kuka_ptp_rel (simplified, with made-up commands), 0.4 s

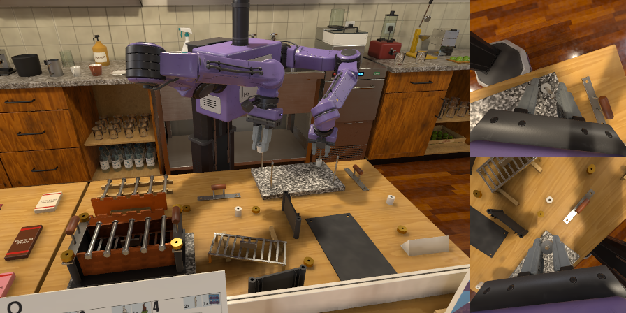R joints 146 64 44 141 70 105 114, 336 -247 207, 3 -18 -98, -99 -15 0, 21. L joints 93 14 73 97 -42 -122 54, 399 62 83, -15 41 -90, 94 35 0, 35. Torso joints 748. Base. Camera 809 -922 636, -57 66 -49, 76 65 0

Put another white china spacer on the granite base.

R: PTP_REL {A1 -11.78, A2 -21.53, A3 13.31, A4 -5.92, A5 11.09, A6 1.07, A7 35.85}
R: GRIP(0.0)
L: PTP_REL {A1 7.02, A2 -0.61, A3 3.28, A4 -2.35, A5 8.13, A6 -8.34, A7 -6.45}
L: GRIP(42.1)
SET_torso({t1 -1.1})
